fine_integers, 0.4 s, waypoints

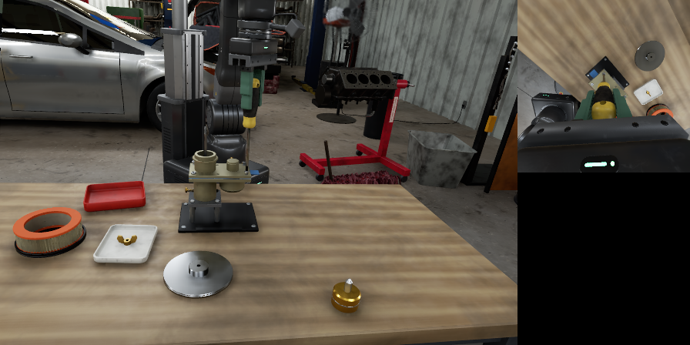R 400 -286 291, 1 0 -100, 18 -98 0, 31. Base. Camera 862 -846 439, -56 73 -39, 77 63 7
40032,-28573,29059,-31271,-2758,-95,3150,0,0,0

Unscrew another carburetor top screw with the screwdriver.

39925,-28376,28823,-26571,-16704,88,2183,7,10,-1
